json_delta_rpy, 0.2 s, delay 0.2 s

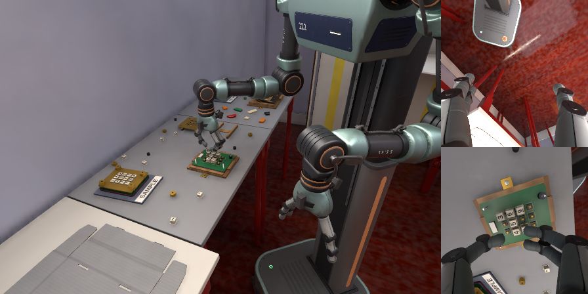R 373 -256 77, 0 0 -100, -57 82 0, 26, tips 0 -23 130, 12 21 131, -12 21 130. L 263 250 115, 0 0 -100, -21 98 0, 126, tips 0 75 145, 12 -74 147, -12 -74 147. Base. Camera 546 602 621, -21 -82 -53, -96 28 -6

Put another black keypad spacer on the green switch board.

{"right": {"position": {"x": -0.5, "y": 0.8, "z": 0.5}}, "left": {"position": {"x": -0.7, "y": 0.9, "z": -0.1}}, "base": {"forward": 3.2, "left": -4.7, "turn_left": 1.5}}
